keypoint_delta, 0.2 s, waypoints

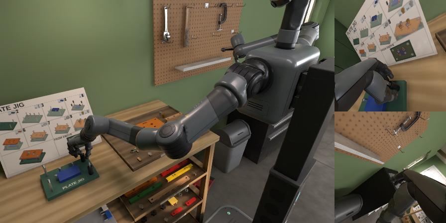R 485 381 1393, 30 93 21, 27 -29 92, 96, tips 17 -13 122, 29 106 123, 6 107 125, -18 107 121. L -376 631 720, -6 100 -3, 95 5 -32, 33, tips 17 -22 123, 26 -71 125, 6 -71 125, -13 -40 66. Base. Camera 687, 1 49 87, 100 -1 0

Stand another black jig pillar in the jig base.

Rt500500500i500500500m500500500r500500500 L501481501t500500500i500500500m500501500r500500500 B500500500
